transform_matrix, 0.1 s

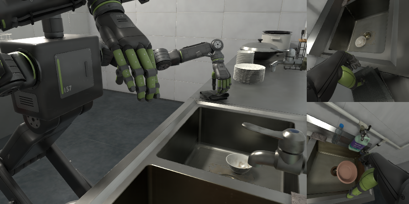R 460 -207 1109, 0 0 -100, 91 -42 0, 96, tips 15 -12 123, 21 106 124, 4 106 125, -13 107 122, -28 104 102. L 443 616 857, -11 13 -99, -65 74 17, 33, tips 15 -23 124, 21 -70 126, 4 -71 125, -12 -71 122, -28 -73 109. Camera 702 -600 1248, -43 83 -35, 89 45 -1
right matrix: 0.424 0.906 0.002 0.460 0.906 -0.424 0.002 -0.207 0.003 0.001 -1.000 1.109; gripper: 0.096; thumb: 0.015 -0.012 0.123; index: 0.021 0.106 0.124; middle: 0.004 0.106 0.125; ring: -0.013 0.107 0.122; little: -0.028 0.104 0.102
left matrix: -0.749 -0.653 -0.107 0.443 -0.662 0.739 0.125 0.616 -0.003 0.165 -0.986 0.857; gripper: 0.033; thumb: 0.015 -0.023 0.124; index: 0.021 -0.070 0.126; middle: 0.004 -0.071 0.125; ring: -0.012 -0.071 0.122; little: -0.028 -0.073 0.109

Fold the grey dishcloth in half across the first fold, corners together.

right matrix: 0.424 0.905 0.002 0.460 0.905 -0.424 0.002 -0.207 0.003 0.001 -1.000 1.109
left matrix: -0.749 -0.654 -0.107 0.443 -0.663 0.738 0.125 0.617 -0.003 0.165 -0.986 0.854; gripper: 0.032; index: 0.021 -0.071 0.126; little: -0.028 -0.074 0.109
